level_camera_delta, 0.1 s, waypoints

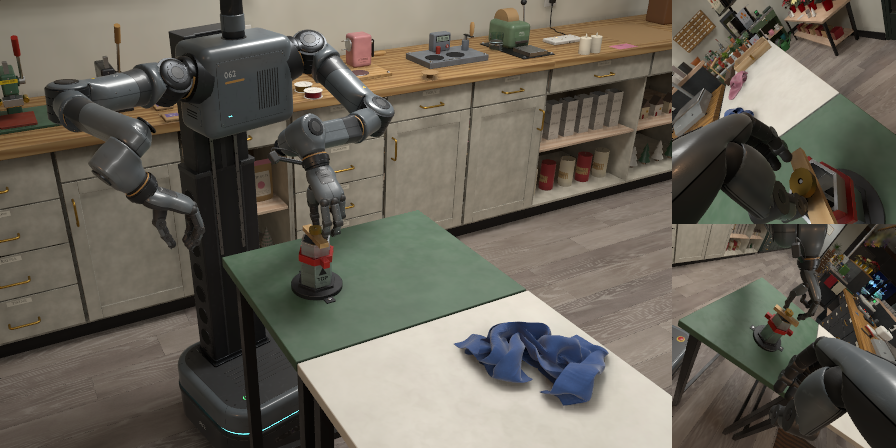R -327 697 1269, 0 100 0, 91 0 41, 14, tips 17 31 123, 25 62 125, 6 62 124, -14 62 121. L -36 759 1437, 1 100 0, -49 0 87, 42, tips 19 -14 124, 26 -72 124, 6 -72 124, -13 -40 66. Base. Camera 923, 0 46 89, 100 1 0

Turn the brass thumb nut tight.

R503500500500500500501t500499500i500500500m500501500r500500500 L505501531501500501491t496490499i500500500m500500500r500500500 B500500502
